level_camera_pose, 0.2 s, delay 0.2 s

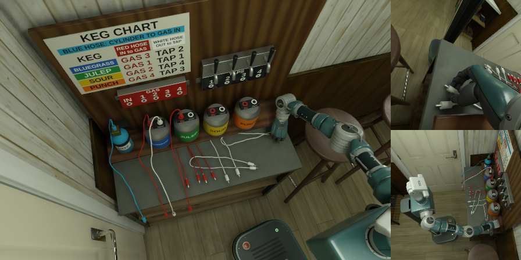R 434 1281 566, 4 99 11, -11 12 -99, 13, tips 15 31 125, 24 60 126, 6 59 126, -10 41 66, -21 39 60. Base. Camera 2057, 0 91 42, 100 0 0
R609820391504599511489512401013t500500500i500500500m500500500r500500500l500500500 B500500500

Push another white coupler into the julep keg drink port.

R609821392504599512489512401000t503531487i498486494m499489493r500500497l501500498
